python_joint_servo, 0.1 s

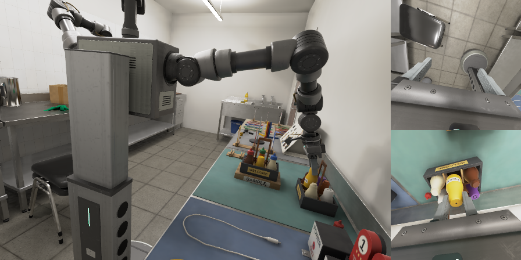R joints 8 107 -55 94 -44 -4 1, 233 -782 138, -1 -30 -95, 100 -1 0, 31. L joints -18 131 18 113 -68 33 133, 416 477 387, 0 0 -100, 0 -100 0, 110. Torso joints 849. Base. Camera -633 -534 462, 92 30 -27, 34 -93 10
right.servo_j([0.145, 1.863, -0.952, 1.636, -0.766, -0.068, 0.014])
right.gripper.move(0.031)
left.servo_j([-0.321, 2.292, 0.315, 1.965, -1.186, 0.580, 2.316])
left.gripper.move(0.110)
torso.move(0.849)
base.move(0.000, 0.000, 0.000)

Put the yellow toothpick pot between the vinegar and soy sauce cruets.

right.servo_j([0.144, 1.859, -0.952, 1.633, -0.765, -0.071, 0.013])
right.gripper.move(0.027)
